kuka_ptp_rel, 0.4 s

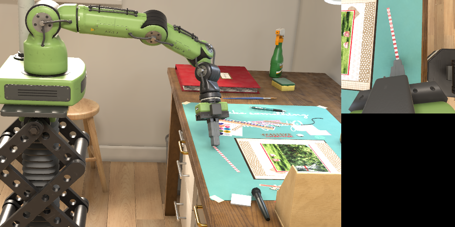R joints 0 87 29 46 64 18 39, 550 -89 769, 11 -50 -86, -98 -21 0, 0. Torso joints 241. Camera 248 -1717 1437, 9 94 -33, 100 -8 6

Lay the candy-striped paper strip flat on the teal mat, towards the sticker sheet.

PTP_REL {A1 -11.08, A2 8.48, A3 -29.66, A4 -20.31, A5 -10.47, A6 34.84, A7 17.24}
